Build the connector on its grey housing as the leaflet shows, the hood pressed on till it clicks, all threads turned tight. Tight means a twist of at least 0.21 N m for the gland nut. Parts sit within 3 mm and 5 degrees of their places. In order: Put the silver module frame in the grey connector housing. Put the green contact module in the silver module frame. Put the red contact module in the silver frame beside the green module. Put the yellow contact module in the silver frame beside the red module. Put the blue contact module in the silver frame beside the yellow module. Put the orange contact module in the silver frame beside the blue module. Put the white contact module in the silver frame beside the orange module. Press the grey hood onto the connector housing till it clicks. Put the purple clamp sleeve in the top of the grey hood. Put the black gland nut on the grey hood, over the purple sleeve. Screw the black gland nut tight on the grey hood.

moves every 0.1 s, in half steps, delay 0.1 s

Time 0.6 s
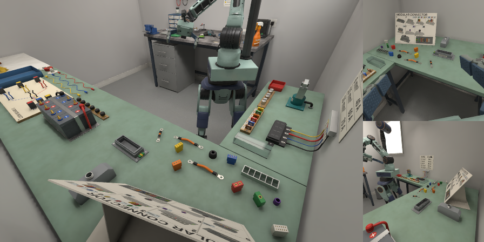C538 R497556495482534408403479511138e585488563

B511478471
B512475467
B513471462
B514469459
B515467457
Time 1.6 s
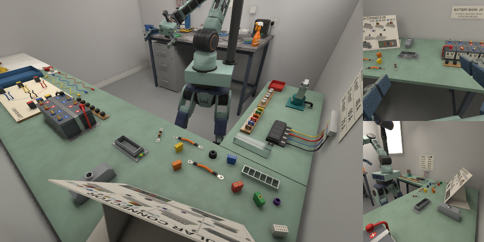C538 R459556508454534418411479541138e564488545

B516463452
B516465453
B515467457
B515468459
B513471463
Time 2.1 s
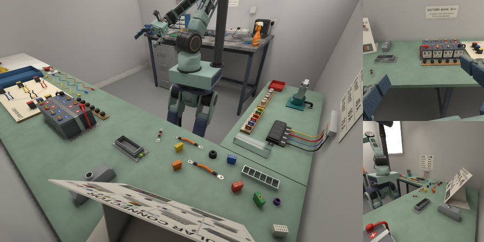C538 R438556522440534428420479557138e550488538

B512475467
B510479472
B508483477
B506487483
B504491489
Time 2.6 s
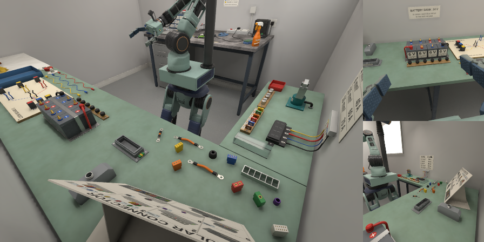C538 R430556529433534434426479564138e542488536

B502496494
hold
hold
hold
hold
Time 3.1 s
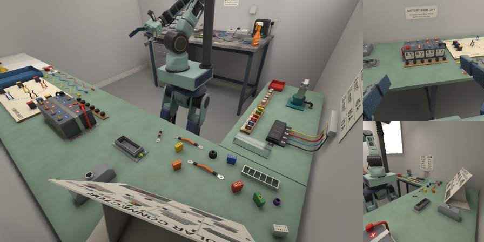C538 R430556530433534434426479564138e541488535

R504494479500490497460
R510488454502480496460
R515496422504466492460
R523504393504454489460
R526510378503446488460
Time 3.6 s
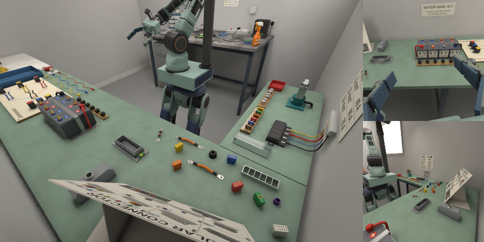C538 R433555514453539421412482544105e534484535

R528512377503444488460
R528512377504444489469
R531512377504446489500e419484530
R535516379504448489500e411484526
R539518381504450492500e401484516
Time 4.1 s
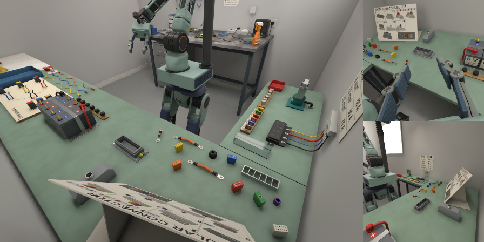C538 R442559480503545411401492493060e513478543

R543520383505452494500e394484507
R545522386503456495500e389484498
R549524393505460496500e391486487
R549524403504464499500e398484463
R550524408503468500500e406486454
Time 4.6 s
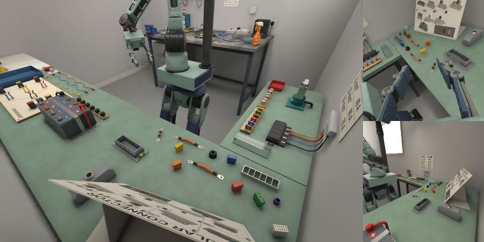C538 R455565450541548423412498452060e483474539

R549526413503472500500e411496458
R552528417504474502500e405510470
R556530416504474505500e389532491
R561530412504476505500e375548489
R567532410504476505500e377544454
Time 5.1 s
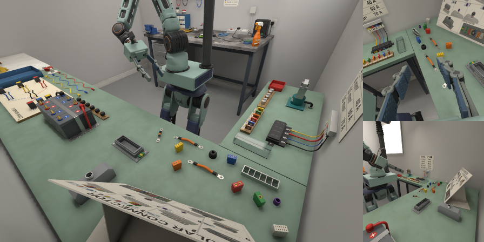C538 R473574424561553441431500428060e452479531

R568534411504480505500e390540424
R575536408502482506500e404536400
R577536407502486506500e428526379
R583536408505488506500e451520366
R584536409506492508500
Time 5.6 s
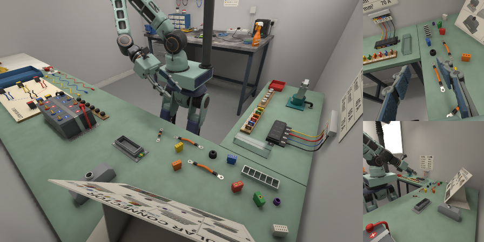C538 R492583402568557454443500418060e430487501

R586536412503496508500
R588536414503498508500
R587534417505500506500
R587534420505504509500
R563524444
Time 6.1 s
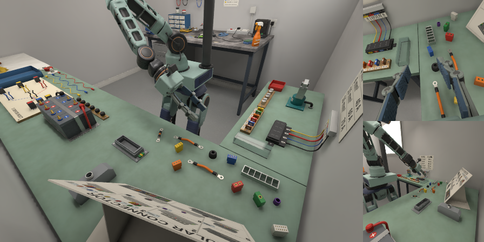C538 R517593380565564460447501415060e433492464

R531512471
R512506483501504502500
R511506484
R513506485
R513506485
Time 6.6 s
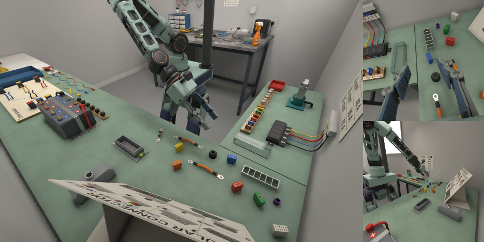C538 R523595374563566459445501416060e437493456

R515506486500500503500
R516506488
R515506486501502502500
R514508489503502500500e506508482
R515508491502500503500e494518482
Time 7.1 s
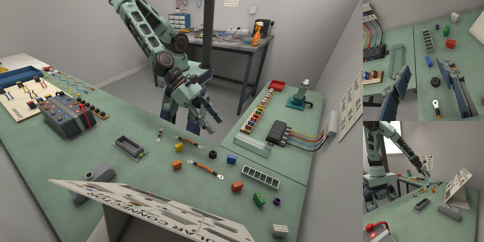C538 R527597370562567459445501417060e441494451

R513506487e485526484
R509504485e487524487
R505502494500502500500e494512495
hold
hold
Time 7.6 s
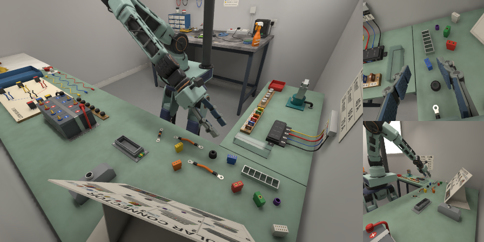C538 R530597368562567459444500417060e438498448

hold
hold
R498500501
R494494499
R492486499498500501500
R486480498497502500500
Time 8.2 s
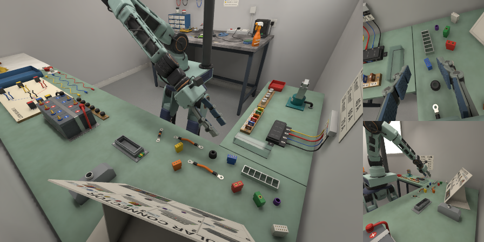C538 R529596368561567459444500417060e438497450

R483472498497502500500
R479464499496502501500
R474458500496502501500e497476538
R471454502494502499500e496474544
R467446503493502501500
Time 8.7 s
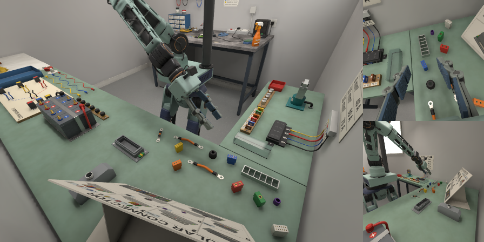C538 R523586368560566455442496418060e437491459

R468444507494500502500
R469442512494500502500e504470558
R468442515492500503500e511466563
R472442519492500503500e515466565
R474442522492500503500e520466565
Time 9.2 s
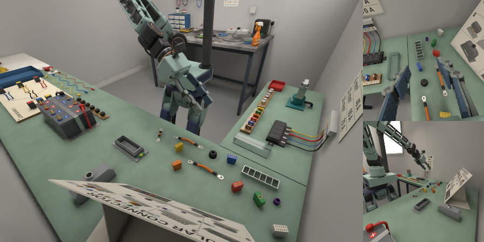C538 R514570372558565450442489419060e439482476

R476446524492498503500e528466565
R481452528494498505500e536466559
R488458530497498505500e544466557
R493464531497496505500e551468552
R498472530497496505500e554472544
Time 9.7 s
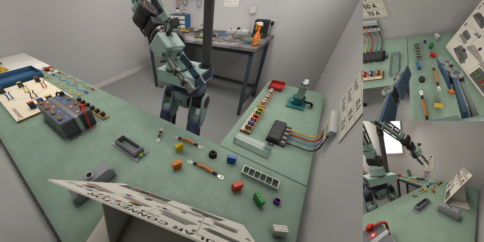C538 R509557379555565447444482419060e451472493

R503480530498496504500e561472536
R508488529500494503500e567474527
R510498525501494504500e568478515
R512506521502494503500e569480507
R515512519503496500500e568484496
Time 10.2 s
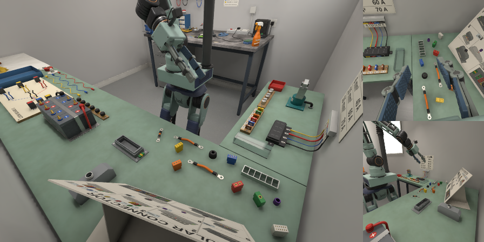C538 R510554387554567449448479417060e469466499

R514518515504496499500e569486487
R514524512505496496500e563490476
R513530507506498495500e558492467
R511532504505500494500e552496462
R508534501504500492500e545498457
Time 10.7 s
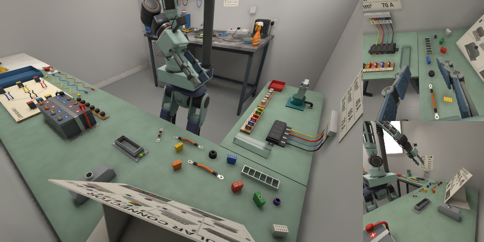C538 R514561390558567453449485415060e486463493

R504534499503500490500e534502453
R503534498503502490500
R501532494503504490500
R499530493501504489500e513508449
R497528490500506487500e503508452
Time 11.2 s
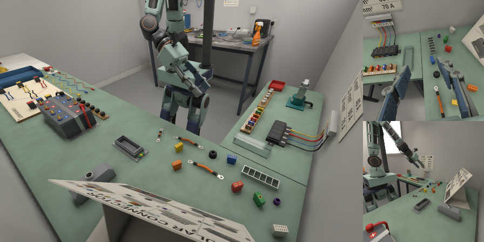C538 R515571388563562453446492416060e493464480

R493526491500506487500e498510456
R494522492499506488500e498510458
R493518491499508488500e494510464
R493516491500508490500e493510468
R491516492498506491500e491510472
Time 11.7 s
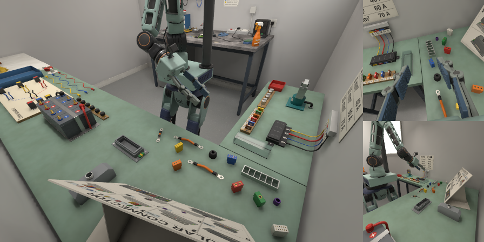C538 R513576386566555449440498420060e492467468

R491512492498506494500e490508475
R492510493498506494500e490506480
R494508495499504496500
R495506497500502497500
R499500498499502498500
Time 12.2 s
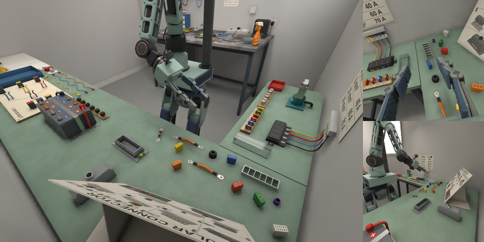C538 R511579385567551446437500422060e489469463

R500500500
hold
hold
R514500489503498500500
R532504473505498503500
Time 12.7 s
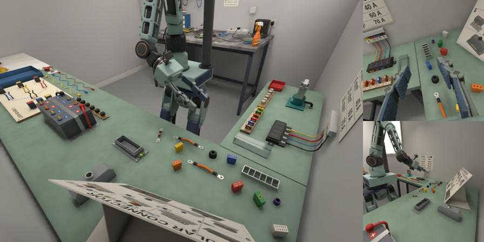C538 R512579384567551446437500422060e490469463

R556522454506498508500
R573540441507498509500
R584552432509498511500
R584554429509498511500
R587554430509498511500
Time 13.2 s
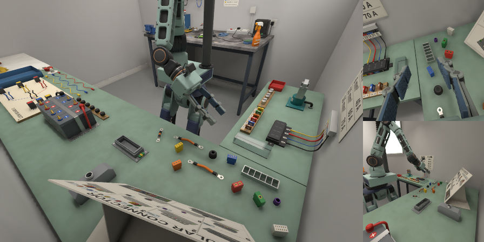C538 R532589367563561452439500421060e498475451

R585554431509498511500
R585554431508498514500e555548447
R585554431508498514500e559554449
R581552432507498512500e556558451
R575548437507498509500e552560457
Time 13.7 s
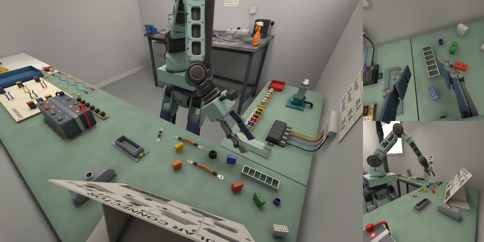C538 R557605347556573460442501419060e513489436

R559538449506500508500
R541528465502500506500
R521514481
hold
R499498498500502500500
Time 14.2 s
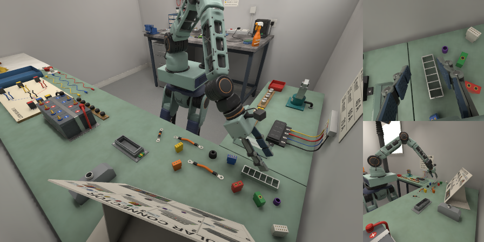C538 R565610340554575462442500418060e520498431

hold
hold
R499520493
R500542487498498501500
R500558487
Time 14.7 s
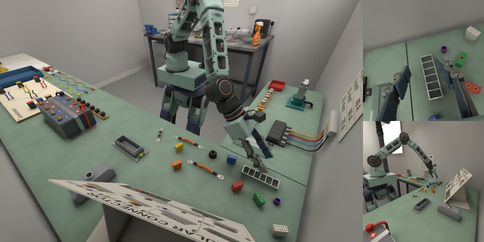C538 R565615339554576462442500418060e520501428

R498560491
R496556495
R500546497
R500524500
hold
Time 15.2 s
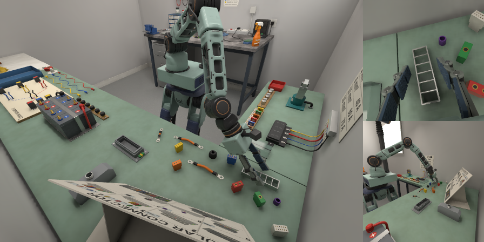C538 R564628337554576462443500418060e519510422

hold
R500500500
R500502500500500500464
R500500500
hold
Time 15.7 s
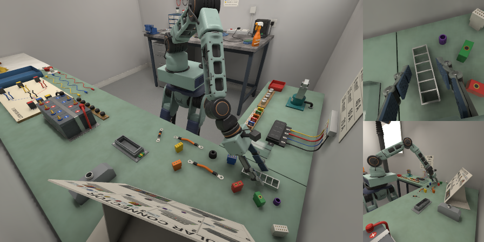C538 R564628338554576462443500418046e519510422

hold
hold
hold
R500496500
R500476500e507486512
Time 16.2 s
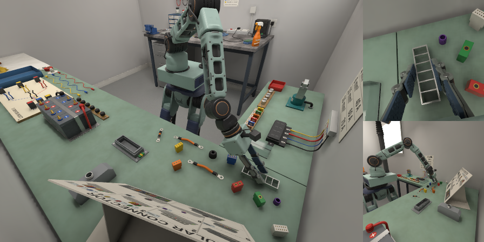C538 R564628338554576462443500418035e519510422

R497450500
R481424508
R458414515
R424436526
R396466533e456454522
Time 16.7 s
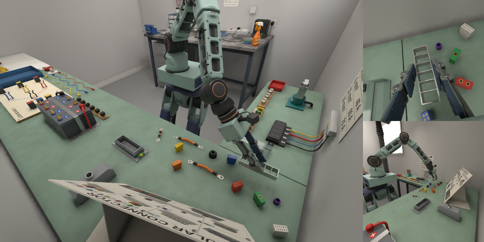C538 R555610341553576462442499418035e515496431

R383488535502502499500
R381496540
R381498540
R383498538
R383498538500500500500e457488506
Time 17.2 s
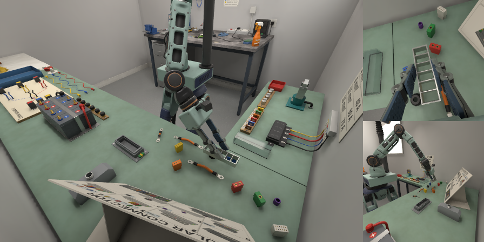C538 R523608351553575461441500419035e500489434

R380498538500502500500
R381498539
R380498538501502502500
R380498538
R384498540e453506499
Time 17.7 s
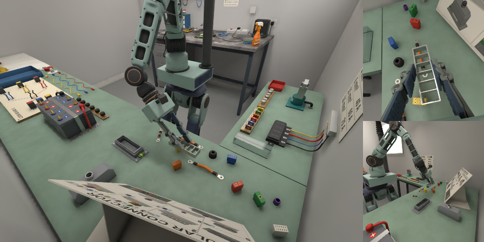C538 R491607362553575460440500420035e487487435

R381498540e452510497
R383498538500502500500e449512497
R380498538
R381498539
R383498538500502500500
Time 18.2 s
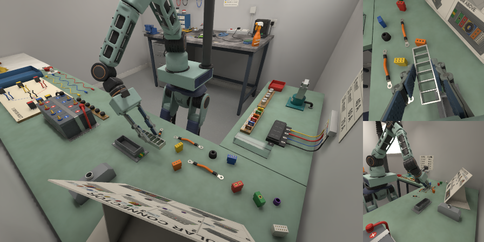C538 R458606373552575460439500420035e472490435

R386504539
R399520533e446536489
R418536526
R453548514501502502500
R484548505
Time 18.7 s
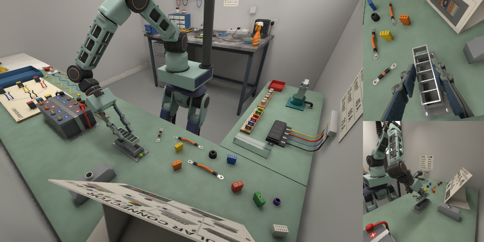C538 R434613381552575460439501421035e457500432

R502528499
R503508498
hold
R501500502
hold
R503504500499500498500
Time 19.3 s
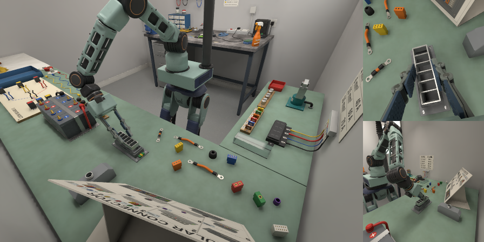C538 R434617381551576460438500421035e456502431

R504506502
R504510502
R501510502
R500512500
R500510500
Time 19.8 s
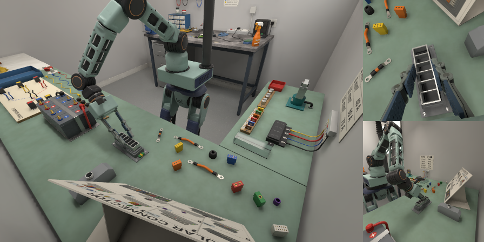C538 R435619381552575459438500421035e455503430

R500510500
R500512500
R500512500
R500508500
R500508500
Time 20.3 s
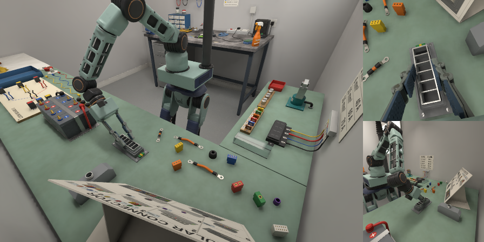C538 R435622381552575459438500421035e454505430

hold
hold
R500504500500500500500
R500500500500500500512
hold
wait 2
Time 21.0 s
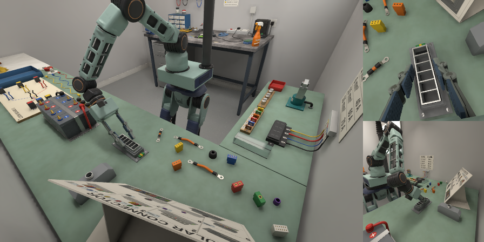C538 R435622381552575459438500421047e454505430

R500494500
R500474500
R506452498500500500493
R532440485500504500500e541454514
R562442469500510500500e559448514
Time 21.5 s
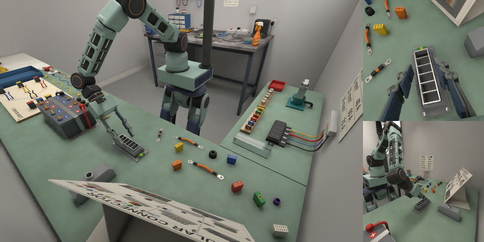C538 R436615381552575459438500422040e459498432

R588464454500514500500e567454514
R605486446499516498500e566464510
R611498444499516498500e565472505
R611502444499518498500e562478505
R608502444499518498500e561484506
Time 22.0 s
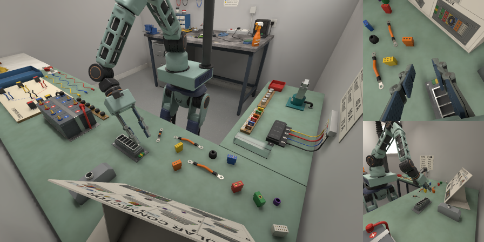C538 R462608367546574451427500431040e477488435

R608500444499518498500e559486504
R611502444499518498500e556490504
R611502444499518498500e556494504
R609502445499518498500e557498501
R609500445499516498500e558502500
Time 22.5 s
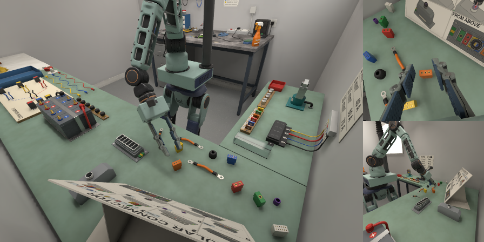C538 R492609352538573444417500445040e493486436

R608502446500516500500e559508497
R610502442497518500500e563512496
R611500444497518500500e565516495
R611500444500518500500e566522494
R611500441500518500500e565528492
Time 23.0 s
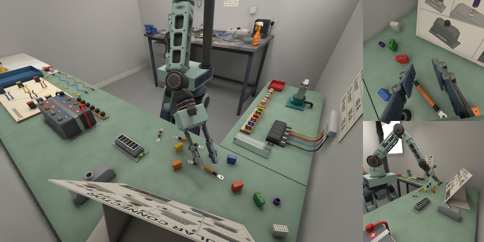C538 R522609337528573438409500459040e510490434

R608502443500518500500e559534487
R603502447500518500500e542536482
R599500448503516500500
R576500458504512502500
R549498469503510500500
